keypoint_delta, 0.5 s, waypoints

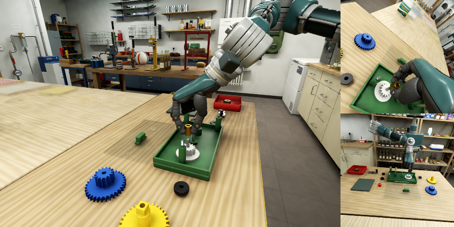R 43 198 392, 0 100 -1, -93 0 38, 9, tips 15 33 124, 24 57 125, 7 58 125, -10 43 56, -22 42 51. Base. Camera 290, 0 37 93, 100 1 0

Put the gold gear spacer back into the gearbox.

R502513499491500504508500497t500509498i499496499m500495498r500500500l501499500 B500500500
